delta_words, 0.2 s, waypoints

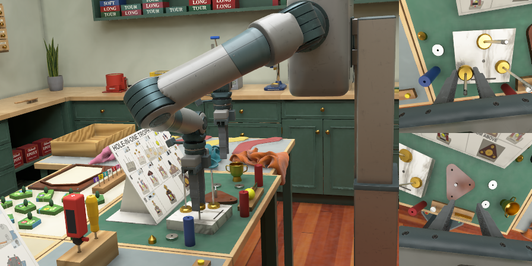R 63 474 1748, 0 100 1, 16 -1 99, 56. L -36 556 1463, 0 100 -1, 33 1 94, 41. Base. Camera 642, -1 22 98, 100 6 0

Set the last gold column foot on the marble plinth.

R right 0 L down 33 near 1 tipaway 0 close 10 B500500500
